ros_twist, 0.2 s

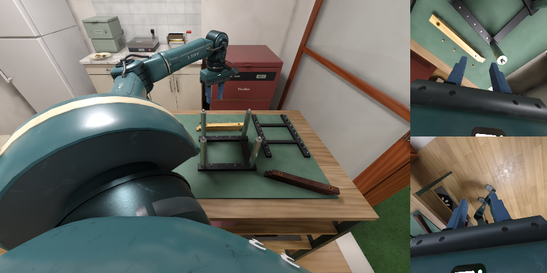R 388 -391 322, 0 1 -100, -73 -68 0, 46. L 434 559 223, -1 -1 -100, -100 1 1, 46. Base. Head 57 43. Camera 74 70 568, 40 62 -68, 84 -54 0

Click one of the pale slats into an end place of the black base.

right_twist: {linear: {x: 0.000, y: 0.000, z: 0.000}, angular: {x: 0.00, y: 0.00, z: 0.00}}
right_gripper: {position: 0.046}
left_twist: {linear: {x: 0.147, y: 0.006, z: -0.147}, angular: {x: 0.02, y: -0.01, z: 1.65}}
left_gripper: {position: 0.046}
cmd_vel: {linear: {x: 0.000, y: 0.000}, angular: {z: 0.00}}
head: {pan: 0.00, tilt: 0.00}
